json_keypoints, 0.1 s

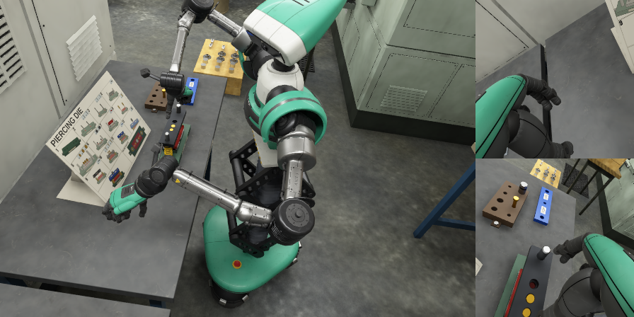R 368 -118 1054, 13 -7 -99, -42 -91 1, 92, tips 15 -10 124, 22 101 126, 4 94 126, -10 40 66, -21 39 59. L 503 356 1045, 0 -1 -100, -100 0 0, 54, tips 15 -12 124, 24 -81 126, 6 -82 126, -10 -40 66, -21 -39 59. Base. Camera 371 937 1849, -18 -69 -70, -98 15 11
{"right": {"points": [352.2, -109.2, 1172.9, 391.8, -66.7, 1053.8, 344.6, -168.5, 1054.7], "thumb": [15.1, -9.5, 123.8], "index": [22.0, 101.1, 125.7], "middle": [4.4, 94.1, 126.2], "ring": [-9.8, 40.2, 65.9], "little": [-21.0, 39.1, 59.1]}, "left": {"points": [502.7, 357.1, 1165.5, 466.0, 356.3, 1045.3, 540.4, 356.1, 1045.6], "thumb": [14.9, -12.0, 124.5], "index": [23.9, -80.9, 125.7], "middle": [5.9, -81.7, 125.8], "ring": [-9.7, -39.9, 65.7], "little": [-21.5, -39.3, 59.1]}, "base": [0.0, 0.0, 0.000]}

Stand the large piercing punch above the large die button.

{"right": {"points": [352.2, -109.1, 1172.9, 392.6, -65.0, 1053.8, 343.8, -170.3, 1054.8], "thumb": [15.0, -11.9, 123.0], "index": [24.1, 106.0, 123.8], "middle": [6.1, 105.9, 125.6], "ring": [-9.9, 40.2, 66.0], "little": [-21.4, 39.0, 58.6]}, "left": {"points": [502.7, 357.2, 1165.5, 466.0, 356.4, 1045.3, 540.4, 356.1, 1045.6], "thumb": [14.9, -11.3, 124.5], "index": [23.9, -81.1, 125.7], "ring": [-9.8, -40.3, 65.8], "little": [-21.1, -39.4, 58.7]}, "base": [0.2, -0.1, 0.000]}
